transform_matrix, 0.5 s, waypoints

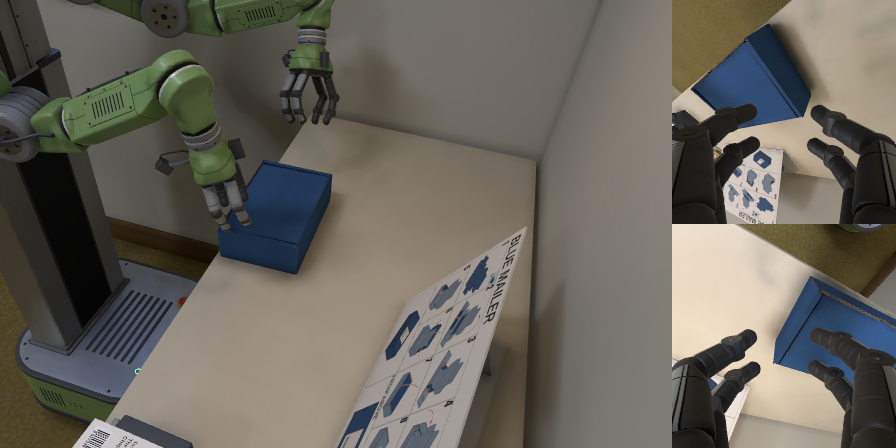R 468 -122 160, 23 10 -97, -47 88 -2, 50, tips 18 -33 147, 18 33 147, -18 32 147, -18 -33 147. L 494 199 174, 16 -50 -85, 54 76 -35, 50, tips 19 33 147, 18 -33 147, -18 -33 146, -18 33 146. Base. Camera 823 -787 802, -18 72 -67, 95 30 6
right matrix: -0.855 -0.466 0.228 0.468 -0.455 0.885 0.102 -0.122 -0.249 -0.017 -0.968 0.160; gripper: 0.050; thumb: 0.018 -0.033 0.147; index: 0.018 0.033 0.147; middle: -0.018 0.032 0.147; ring: -0.018 -0.033 0.147
left matrix: -0.823 0.544 0.163 0.494 0.406 0.765 -0.501 0.199 -0.397 -0.346 -0.850 0.174; gripper: 0.050; thumb: 0.019 0.033 0.147; index: 0.018 -0.033 0.147; middle: -0.018 -0.033 0.146; ring: -0.018 0.033 0.146
base: 0.000 0.000 0.000

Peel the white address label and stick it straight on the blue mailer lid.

right matrix: -0.891 -0.375 0.255 0.471 -0.363 0.927 0.093 -0.134 -0.272 -0.009 -0.962 0.164; gripper: 0.049; thumb: 0.018 -0.033 0.146; index: 0.018 0.033 0.146; middle: -0.018 0.033 0.147
left matrix: -0.823 0.544 0.161 0.494 0.407 0.764 -0.502 0.199 -0.396 -0.348 -0.850 0.174; thumb: 0.019 0.032 0.147; index: 0.018 -0.034 0.147; ring: -0.018 0.032 0.147
